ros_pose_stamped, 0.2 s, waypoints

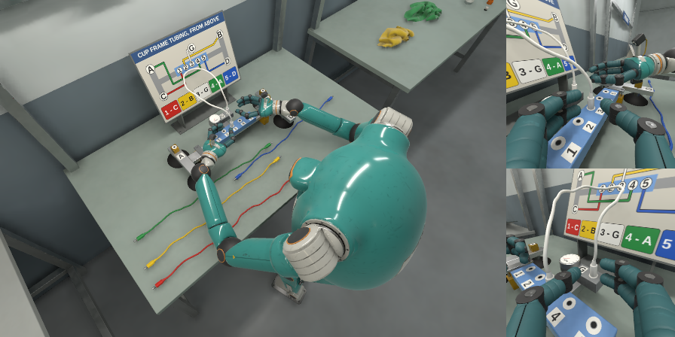R 575 -205 136, 88 43 -17, 45 -89 5, 25, tips 0 -21 146, 12 20 146, -12 20 146. L 548 -71 137, 30 -95 -9, -95 -29 -3, 25, tips 0 21 146, 12 -20 147, -12 -20 146. Base. Camera 24 478 1040, 30 -43 -85, -81 -58 1
right_pose: {position: {x: 0.5748, y: -0.2049, z: 0.1364}, orientation: {x: -0.740, y: -0.193, z: -0.631, w: 0.129}}
right_gripper: {position: 0.0247}
right_thumb: {thumb_x: 0.0000, thumb_y: -0.0215, thumb_z: 0.1456}
right_index: {index_x: 0.0115, index_y: 0.0204, index_z: 0.1463}
right_middle: {middle_x: -0.0115, middle_y: 0.0202, middle_z: 0.1463}
left_pose: {position: {x: 0.5484, y: -0.0708, z: 0.1370}, orientation: {x: 0.587, y: -0.447, z: 0.551, w: 0.390}}
left_gripper: {position: 0.0247}
left_thumb: {thumb_x: 0.0000, thumb_y: 0.0215, thumb_z: 0.1456}
left_index: {index_x: 0.0115, index_y: -0.0202, index_z: 0.1466}
left_middle: {middle_x: -0.0115, middle_y: -0.0204, middle_z: 0.1464}
base: {forward: 0.0000, left: 0.0000, turn_left: 0.000}

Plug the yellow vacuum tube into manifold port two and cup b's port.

right_pose: {position: {x: 0.5613, y: -0.2020, z: 0.1401}, orientation: {x: -0.771, y: -0.246, z: -0.573, w: 0.126}}
right_thumb: {thumb_x: 0.0000, thumb_y: -0.0221, thumb_z: 0.1460}
right_index: {index_x: 0.0115, index_y: 0.0205, index_z: 0.1462}
right_middle: {middle_x: -0.0115, middle_y: 0.0208, middle_z: 0.1471}
left_pose: {position: {x: 0.5431, y: -0.0423, z: 0.1407}, orientation: {x: 0.591, y: -0.480, z: 0.519, w: 0.388}}
left_gripper: {position: 0.0249}
left_index: {index_x: 0.0115, index_y: -0.0203, index_z: 0.1465}
left_middle: {middle_x: -0.0115, middle_y: -0.0203, middle_z: 0.1464}
